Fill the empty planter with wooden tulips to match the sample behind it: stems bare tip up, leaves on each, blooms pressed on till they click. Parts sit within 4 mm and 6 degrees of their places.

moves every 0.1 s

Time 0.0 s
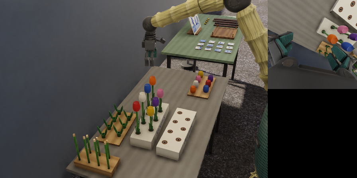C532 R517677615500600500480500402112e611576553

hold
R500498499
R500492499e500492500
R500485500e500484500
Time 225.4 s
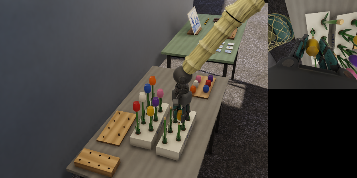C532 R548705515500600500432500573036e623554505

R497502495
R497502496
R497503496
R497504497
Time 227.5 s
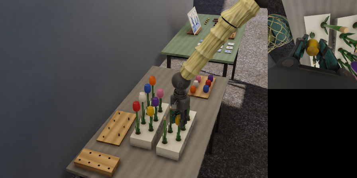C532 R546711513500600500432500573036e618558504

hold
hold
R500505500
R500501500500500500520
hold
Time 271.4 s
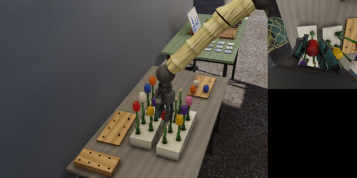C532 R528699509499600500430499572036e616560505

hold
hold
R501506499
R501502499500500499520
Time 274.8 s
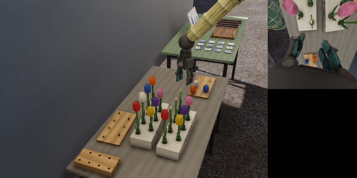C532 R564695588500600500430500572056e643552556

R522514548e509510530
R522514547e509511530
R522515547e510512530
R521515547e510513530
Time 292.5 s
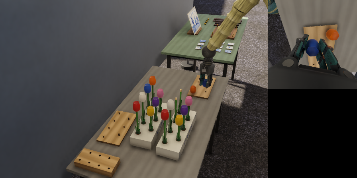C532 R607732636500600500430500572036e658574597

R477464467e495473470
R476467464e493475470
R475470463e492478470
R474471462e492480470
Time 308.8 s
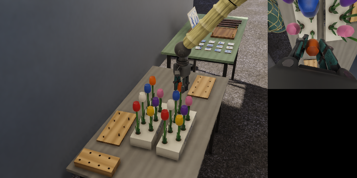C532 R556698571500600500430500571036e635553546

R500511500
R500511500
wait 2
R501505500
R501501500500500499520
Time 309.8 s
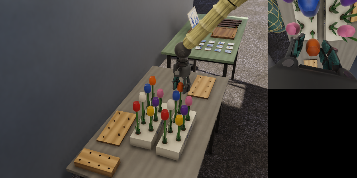C532 R557699571500600500430500571056e635553546

hold
hold
hold
hold
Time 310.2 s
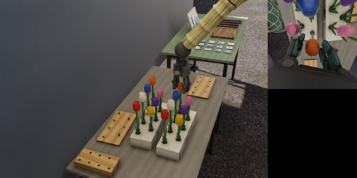C532 R557698571500600500430500571056e635553546

hold
R500492499e506497502
R500481499
R501466500
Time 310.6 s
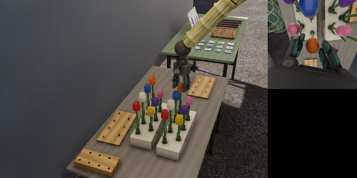C532 R556695571500600500430500571056e637551546

R502455499
R508454492e530480489
R517461485500500500540
R529473477500500500540
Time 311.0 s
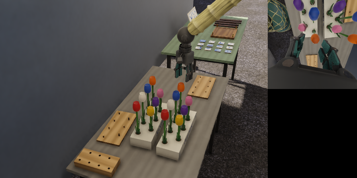C532 R560676568500600500430499571060e650543540

R536481470500500499540
R537486467e534482480
R534489471
R525493480
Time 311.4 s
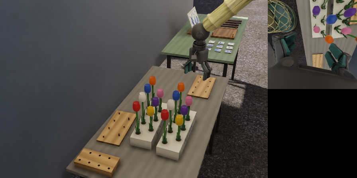C532 R574670556500600501430499571100e664534531

R515496488
R506498494
hold
hold
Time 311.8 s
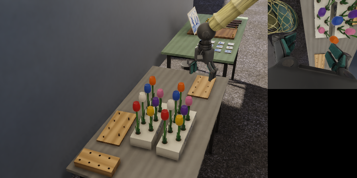C532 R579668551500600500430500571100e668533528

hold
hold
hold
hold
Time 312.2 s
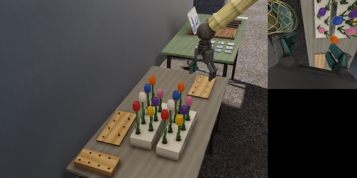C532 R579668552500600500430500571100e668533528

hold
hold
hold
hold
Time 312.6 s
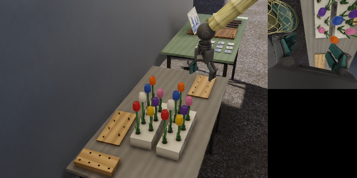C532 R579668552500600500430500571100e668533528

done
